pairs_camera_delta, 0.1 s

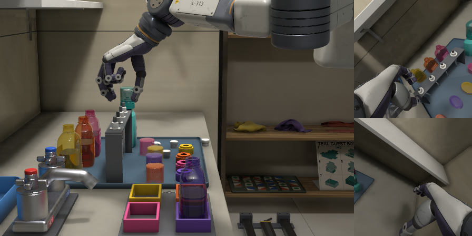R -28 -357 1734, 0 98 19, -99 -3 16, 96, tips 15 -12 123, 21 106 124, 4 106 125, -13 107 122, -28 104 102. L -119 -50 1216, -4 98 19, 97 8 -24, 37, tips 15 -21 124, 24 -73 125, 7 -73 125, -10 -40 66, -22 -39 59. Base. Camera 377, 0 -98 -19

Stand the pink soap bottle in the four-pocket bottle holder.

R: position x=+0 y=+0 z=+0 rotation rx=-0.1 ry=+0.0 rz=+0.0 thumb thumb_x=+0 thumb_y=+0 thumb_z=+0 | L: position x=-34 y=-7 z=+67 rotation rx=+0.0 ry=-0.1 rz=+0.0 grip=+1 thumb thumb_x=+0 thumb_y=+0 thumb_z=+0 index index_x=+0 index_y=+0 index_z=+0 middle middle_x=+0 middle_y=+0 middle_z=+0 ring ring_x=+0 ring_y=+0 ring_z=+0 little little_x=+0 little_y=+0 little_z=+0 | base forward=+0 left=+0 turn_left=+0.0
